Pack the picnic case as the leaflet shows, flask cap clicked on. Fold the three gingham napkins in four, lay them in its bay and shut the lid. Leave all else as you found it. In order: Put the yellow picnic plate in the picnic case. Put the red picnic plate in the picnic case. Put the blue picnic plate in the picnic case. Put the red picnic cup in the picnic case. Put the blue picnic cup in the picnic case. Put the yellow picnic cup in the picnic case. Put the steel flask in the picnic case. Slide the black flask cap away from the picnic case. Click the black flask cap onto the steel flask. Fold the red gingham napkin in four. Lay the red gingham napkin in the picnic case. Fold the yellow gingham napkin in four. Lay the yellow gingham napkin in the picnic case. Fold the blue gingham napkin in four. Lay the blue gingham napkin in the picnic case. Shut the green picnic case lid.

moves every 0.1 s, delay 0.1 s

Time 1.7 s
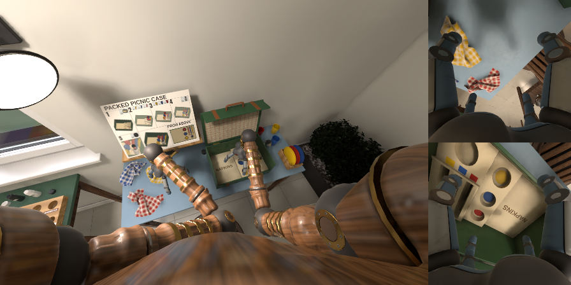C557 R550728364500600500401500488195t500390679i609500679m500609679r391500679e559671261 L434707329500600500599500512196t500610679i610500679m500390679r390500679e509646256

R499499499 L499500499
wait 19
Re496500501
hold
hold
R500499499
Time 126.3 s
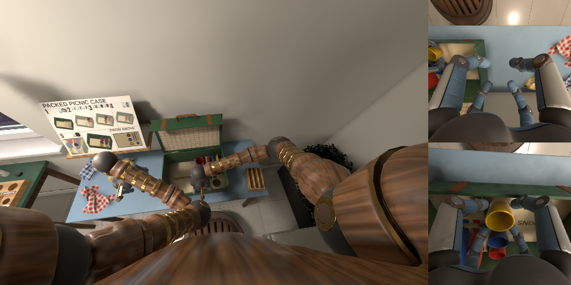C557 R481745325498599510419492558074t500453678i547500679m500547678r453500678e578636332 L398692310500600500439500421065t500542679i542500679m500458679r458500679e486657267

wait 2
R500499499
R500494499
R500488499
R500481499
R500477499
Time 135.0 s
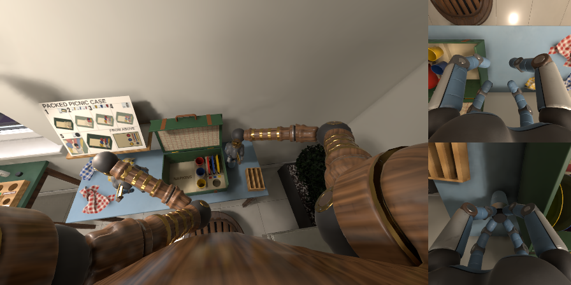C557 R537732369500600500421500561026t500477678i523499678m500523678r477500678e620610331 L398692310500600500439500421065t500542679i542500679m500458679r458500679e486657267

hold
R499498499r518499490
R499496499
R500494499
R500492499
R499492499
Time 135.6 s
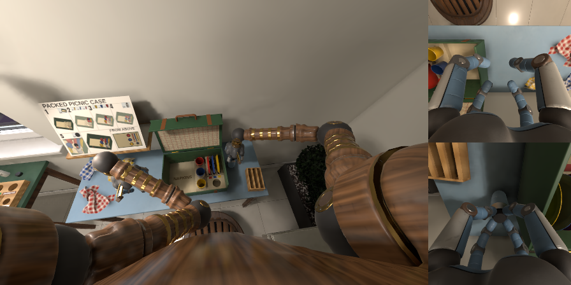C557 R537731369500600500421500561026t500477678i523499678m500523678r477500678e621610331 L398692310500600500439500421065t500542679i542500679m500458679r458500679e486657267

R499492499
R499492499t500514492i478502487m499479487r520499488
R499493498t500516491i475502485m499476485r523499486
R499494498t500518490i473502483m500473483r526499484
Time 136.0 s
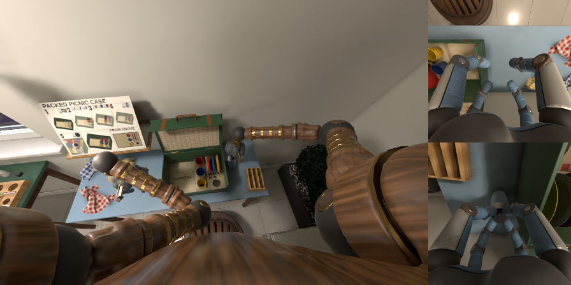C557 R538728369500600500421500561026t500477678i523499678m500523678r477500678e622608331 L398692310500600500439500421065t500542679i542500679m500458679r458500679e486657267

R499495499
hold
hold
hold
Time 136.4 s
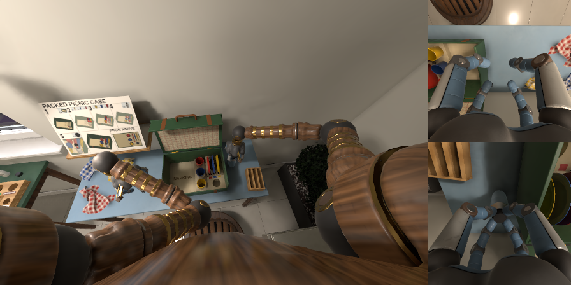C557 R538726369500600500421500561026t500478678i523499678m500523678r477500678e622608331 L398692310500600500439500421065t500542679i542500679m500458679r458500679e486657267

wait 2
R500495498
R500492497
R501488496
R501485495
R501482494
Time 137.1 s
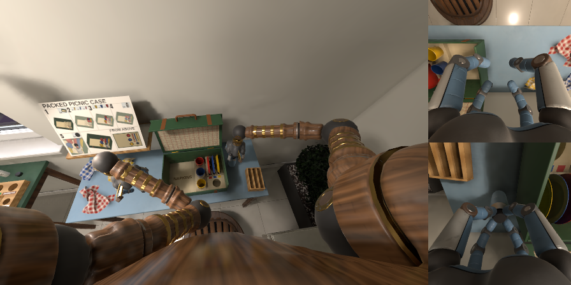C557 R538724368500600500421499561026t500478678i523499678m500523678r477500678e624606331 L398692310500600500439500421065t500542679i542500679m500458679r458500679e486657267

R502480493
R502476492e507486502
R502473490e508484502
R500473488e508485501
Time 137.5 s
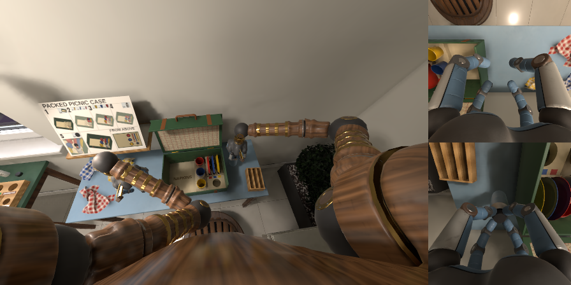C557 R539715366500600501421499561026t500478678i523499678m500523678r477500678e628601331 L398692310500600500439500421065t500542679i542500679m500458679r458500679e486657267

R500474486
R500474484
R500474483
R499475483
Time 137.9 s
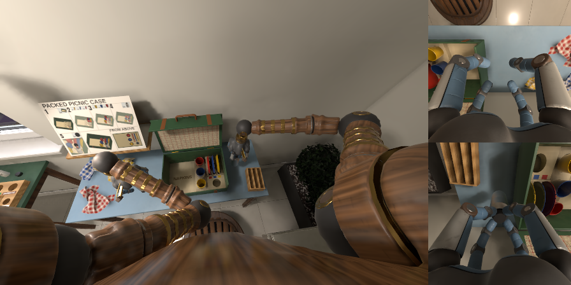C557 R540703360500600501421499561026t500478678i523499678m500523678r477500678e632595330 L398692310500600500439500421065t500542679i542500679m500458679r458500679e486657267

R499475484
R499475485
R499475484
R498476483e504487501
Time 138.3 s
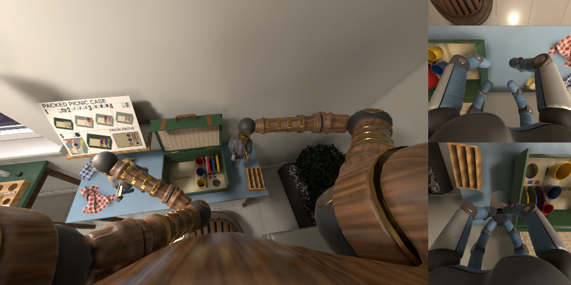C557 R539692353499600501421499561026t500478678i523499678m500523678r477500678e636591328 L398692310500600500439500421065t500542679i542500679m500458679r458500679e485657267

R496477483e501488503
R491482482
R486487481
R481490480
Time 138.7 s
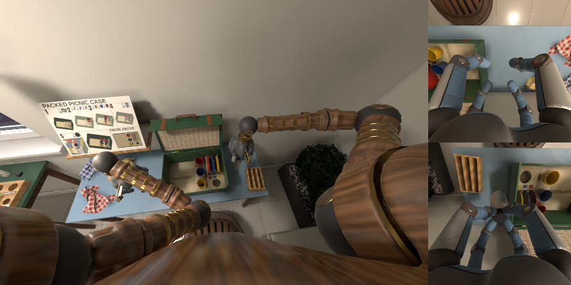C557 R538684347500600501421499561026t500478678i523499678m500523678r477500678e637586329 L398692310500600500439500421065t500542679i542500679m500458679r458500679e485657267

R479492480
R478493480
R478493480
R477496482
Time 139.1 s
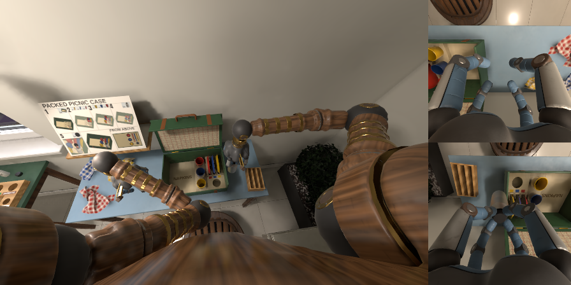C557 R531680339500600501421500561026t500478678i523499678m500523678r477500678e631589333 L398692310500600500439499421065t500542679i542500679m500458679r458500679e485657267

R476500485e477509514
R475504488e475510514
R474507491e474513513
R473509493e474515511
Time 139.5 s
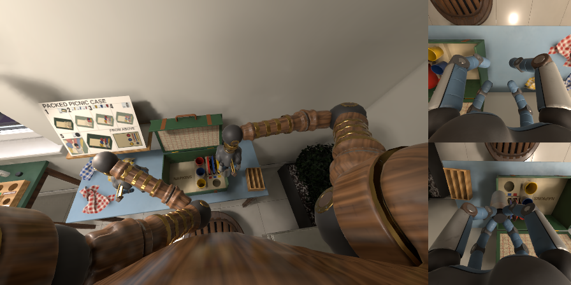C557 R519680332500600500421500561026t500478678i523499678m500523678r477500678e621594339 L398692310500600500439500421065t500542679i542500679m500458679r458500679e486657267

R474510494e475514509
R480513494e480513506
R486518495e486513502
R493522497e493513498
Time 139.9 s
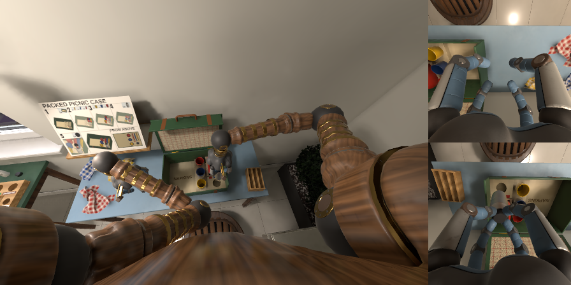C557 R510684330500600500421500561026t500478678i523499678m500523678r477500678e610601343 L398692310500600500439500421065t500542679i542500679m500458679r458500679e486658267

R498525498e498512495
R500527499e499512494
R500527499e499512494
R500527499e498512495
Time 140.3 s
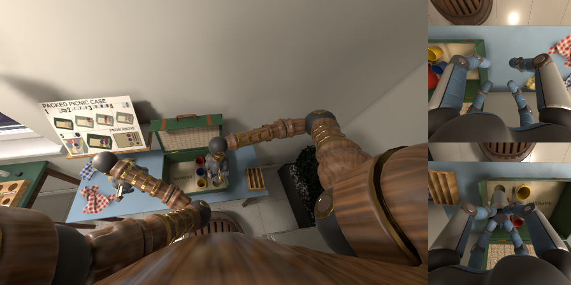C557 R507695329500600500421500561026t500478678i523499678m500523678r477500678e608606342 L398692310500600500439500421065t500542679i542500679m500458679r458500679e486657267

R499526499e498511495
R499524498e498511495
R500520499e498509496
R500517498e498507497
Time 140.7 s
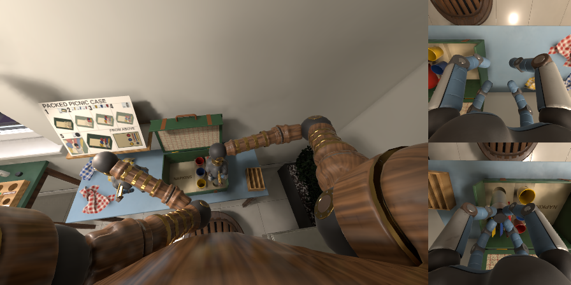C557 R507708329500600500421500561026t500478678i523499678m500523678r477500678e607612339 L398692310500600500439500421065t500542679i542500679m500458679r458500679e486657267

R500513499
R500510499
R500507499t501517491i473503483r526498484
hold
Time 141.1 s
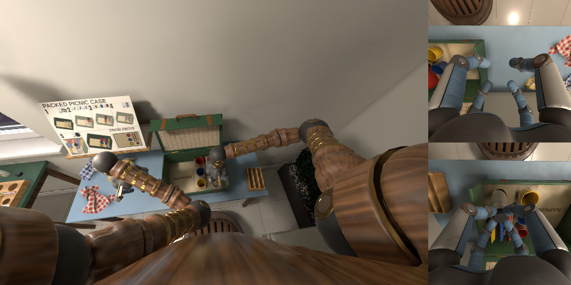C557 R507715329500600500421500561026t500478678i523499678m500523678r477500678e606615338 L398692310500600500439500421065t500542679i542500679m500458679r458500679e486657267

hold
hold
R499499499
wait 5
R500500499
R500502499
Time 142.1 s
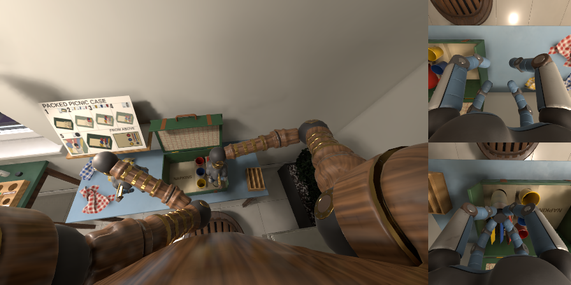C557 R507717329500600500421500561026t500478678i523500678m500523678r477500678e606615338 L398692310500600500439500421065t500542679i542500679m500458679r458500679e486657267

R499502499
R499502498
R500503498
R500504499
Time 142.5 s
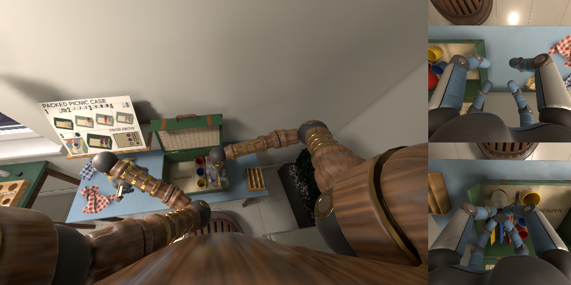C557 R507718329500600500421500561026t500478678i523500678m500523678r477500678e605616338 L398692310500600500439500421065t500542679i542500679m500458679r458500679e486657267

R500504499
R500504499
R500504499
R500504499
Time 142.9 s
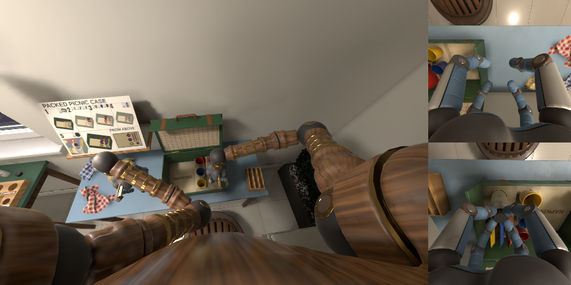C557 R507721329500600500421500561026t500478678i523500678m500523678r477500678e605617337 L398692310500600500439500421065t500542679i542500679m500458679r458500679e486657267

R499504499
R499504499
R500504499
R500504499
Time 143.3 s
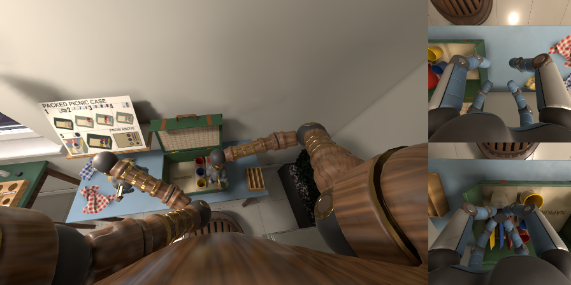C557 R507723329500600500421500561026t500478678i523500678m500523678r477500678e605618336 L398692310500600500439500421065t500542679i542500679m500458679r458500679e486657267

R499504499
R499504498
R500504498
R500504499
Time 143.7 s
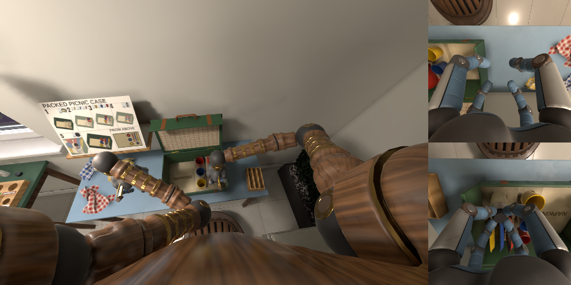C557 R507725329500600500421500561026t500478678i523500678m500523678r477500678e604619336 L398692310500600500439500421065t500542679i542500679m500458679r458500679e486657267

R500504499
R500504499
R500503499
R500503499
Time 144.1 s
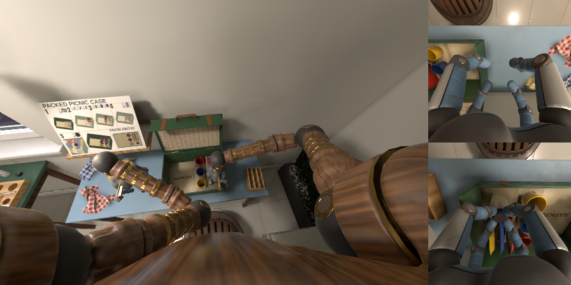C557 R507727329500600500421500561026t500478678i523500678m500523678r477500678e604620335 L398692310500600500439500421065t500542679i542500679m500458679r458500679e486657267

R499502499
R499502498
R500499499
R500499499
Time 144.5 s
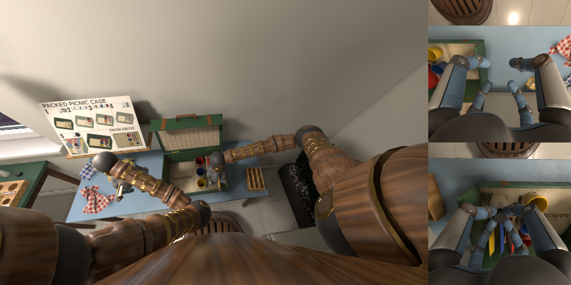C557 R507729329500600500421500561026t500478678i523500678m500523678r477500678e604621335 L398692310500600500439500421065t500542679i542500679m500458679r458500679e486657267

hold
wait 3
Rt501510494i483501491m501483490r516499491
Rt500502499i497500499m500497499r503500499
Rt500499500i501500500m500501500r499500500
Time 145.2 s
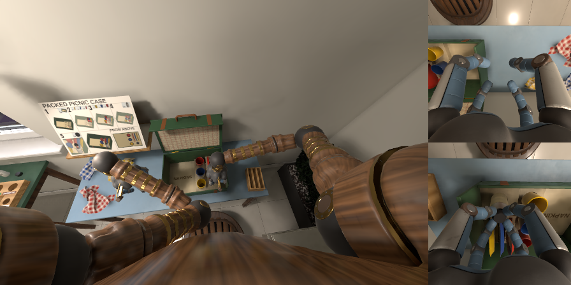C557 R507729329500600500421500561026t500478678i523500678m500523678r477500678e604621335 L398692310500600500439500421065t500542679i542500679m500458679r458500679e486657267

Rt500499500i502500500m500502500r498500500
Rt500498500i502500500m500502500r498500500
Rt500498500i502500500m500502500r498500500
Rt500492500i507500500m500506500r493500500
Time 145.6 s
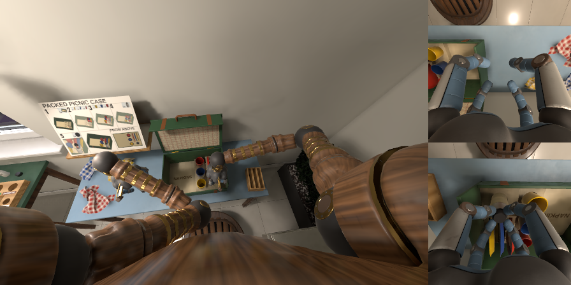C557 R507729329500600500421500561032t500475679i526500679m500526679r474500678e604621335 L398692310500600500439500421065t500542679i542500679m500458679r458500679e486657267

Rm500506500
Rm500505500
hold
hold
Rm500501500
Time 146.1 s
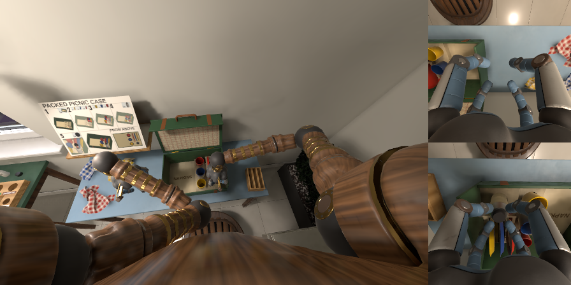C557 R507729329500600500421500561046t500467679i532500679m500532679r468500678e604621335 L398692310500600500439500421065t500542679i542500679m500458679r458500679e486657267

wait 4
R500500499
hold
hold
R500495499
R500490499
R500485499
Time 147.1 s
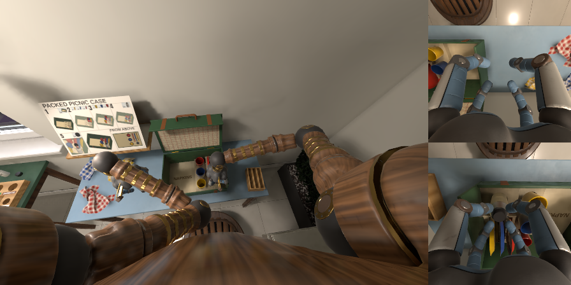C557 R507727329500600500421500561046t500467679i532500679m500533679r468500678e604620335 L398692310500600500439500421065t500542679i542500679m500458679r458500679e486657267

R501480499
R502474498
R504471498
R508469498500498500500
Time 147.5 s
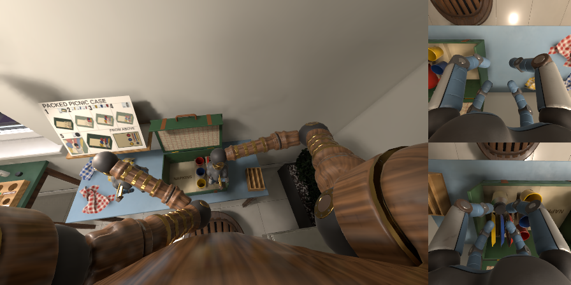C557 R508719329500600500421499561046t500467679i532500679m500533679r468500678e607617336 L398692310500600500439500421065t500542679i542500679m500458679r458500679e486657267

R514469497501497500500e516477505
R524476497502493501500
R533486497502489501500
R538492496503487501500
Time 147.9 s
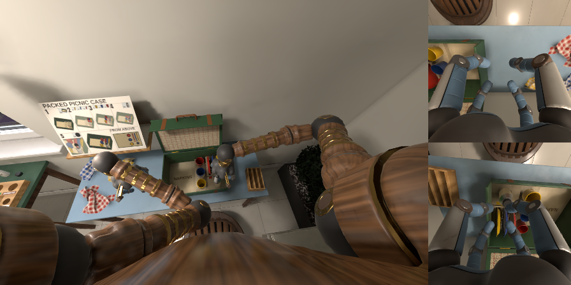C557 R517706328498600503416497554046t500467679i532500679m500533679r468500678e615608337 L398692310500600500439500421065t500542679i542500679m500458679r458500679e486657267

R540493496504486501500
R541493496503486501500
R540494496503487501500e535463487
R540494496503487502500
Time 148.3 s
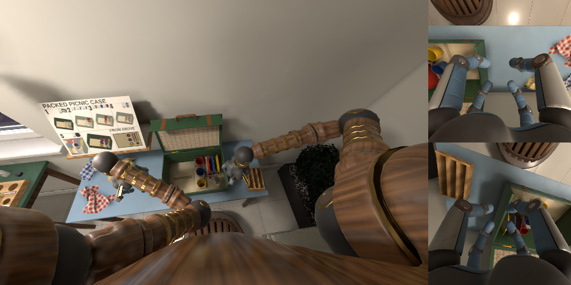C557 R534703327495600507406493535046t500467679i532500679m500533679r468500678e631594332 L398692310500600500439500421065t500542679i542500679m500458679r458500679e486657267

R539494496503486501500
R536494496503487501500
R531494497503489501500
R525495497502492501500e521480479
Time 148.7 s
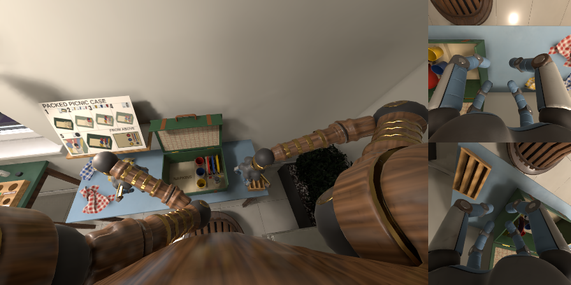C557 R549701326491599511402489517046t500467679i532500679m500533679r468500678e644578323 L398692310500600500439500421065t500542679i542500679m500458679r458500679e485657267

R521497498502493500500e522491474
R515497498501495500500e517495478
R510497498501496500500e512496484
R505499498
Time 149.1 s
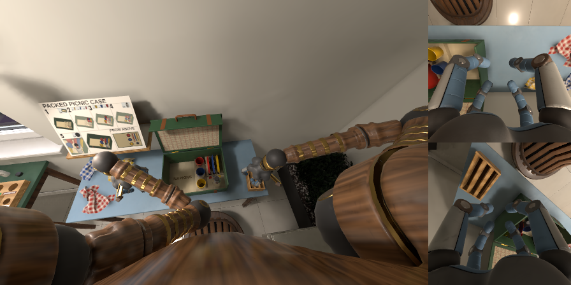C557 R559700325488599512401488505046t500467679i532500679m500533679r468500678e653573313 L398692310500600500439500421065t500542679i542500679m500458679r458500679e485657267

hold
hold
hold
hold
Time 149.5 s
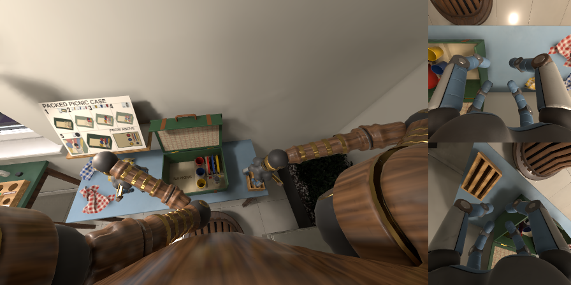C557 R560700325488598513401488503046t500467679i532500679m500533679r468500678e655572311 L398692310500600500439500421065t500542679i542500679m500458679r458500679e485658267

R499499499
hold
B500504500
B500512500
B500521501
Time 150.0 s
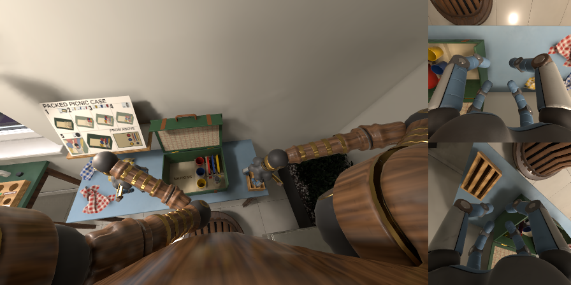C557 R560700325488598513401488503046t500467679i532500679m500533679r468500678e654572311 L397692310499600500439499421065t500542679i542500679m500458679r458500679e484657267

B500529501
B499536502
B499543502
B499549502
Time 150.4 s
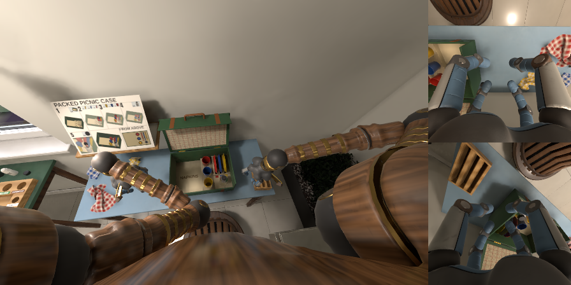C557 R559700325488598513401488503046t500467679i532500679m500533679r468500678e653573311 L396692310499600500439499421065t500542679i542500679m500458679r458500679e483658267

B499554501
B499559502
B499563503
B499566503
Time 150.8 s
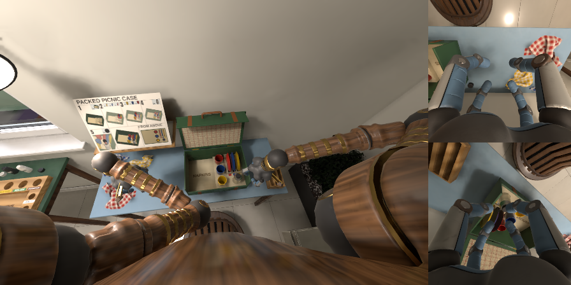C557 R560700325488598513401488503046t500467679i532500679m500533679r468500678e657572311 L397692310499600500439499421065t500542679i542500679m500458679r458500679e488658268

B500568502
B500569502
B499569503
B498567503
